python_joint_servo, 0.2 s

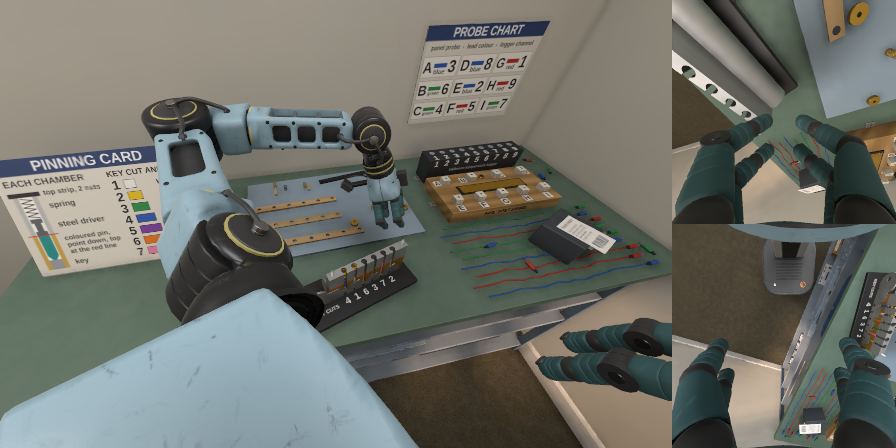R joints 128 29 -81 115 132 -98 2, 281 -43 365, 0 0 -100, 0 100 0, 112, tips 19 -66 131, 19 66 131, -19 66 131, -19 -66 131. L joints 48 97 -49 122 -81 67 73, 415 347 166, 25 -24 -94, 68 74 0, 23, tips 18 19 131, 19 -19 131, -19 -19 131, -19 19 131. Torso joints 728. Base. Head 59 47. Camera 93 70 578, 35 58 -73, 86 -51 0
right.servo_j([2.225, 0.500, -1.422, 2.007, 2.295, -1.714, 0.036])
right.gripper.move(0.112)
right.move_thumb(0.019, -0.066, 0.131)
right.move_index(0.019, 0.066, 0.131)
right.move_middle(-0.019, 0.066, 0.131)
right.move_ring(-0.019, -0.066, 0.131)
left.servo_j([0.841, 1.691, -0.857, 2.136, -1.409, 1.176, 1.280])
left.gripper.move(0.023)
left.move_thumb(0.018, 0.019, 0.131)
left.move_index(0.019, -0.019, 0.131)
left.move_middle(-0.019, -0.019, 0.131)
left.move_ring(-0.019, 0.019, 0.131)
torso.move(0.728)
base.move(0.000, 0.000, 0.000)
head.move(1.033, 0.821)

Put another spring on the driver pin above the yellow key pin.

left.servo_j([0.908, 1.700, -0.962, 1.969, -1.426, 1.150, 1.286])
